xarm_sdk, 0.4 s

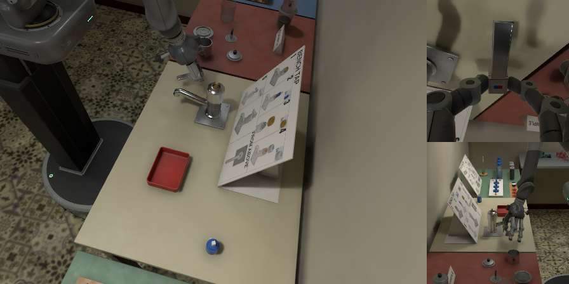R 512 154 73, 36 23 -90, -45 89 5, 21, tips 0 -24 175, 30 95 176, 0 21 177, -30 95 176. Camera 695 -588 786, -7 54 -84, 97 24 8
arm.set_servo_cartesian([511.7, 154.4, 73.3, 176.8, 25.4, -154.7])
arm.set_gripper_position(117)
arm.move_thumb(0.0, -23.5, 174.9)
arm.move_index(30.3, 95.1, 175.6)
arm.move_middle(0.0, 20.8, 177.3)
arm.move_ring(-30.3, 95.1, 175.6)

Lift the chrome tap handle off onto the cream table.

arm.set_servo_cartesian([508.4, 156.3, 28.4, 177.3, 27.0, -153.0])
arm.set_gripper_position(47)
arm.move_thumb(0.0, -24.6, 174.9)
arm.move_index(30.3, 95.1, 174.7)
arm.move_middle(0.0, 21.9, 177.3)
arm.move_ring(-30.3, 95.1, 174.7)
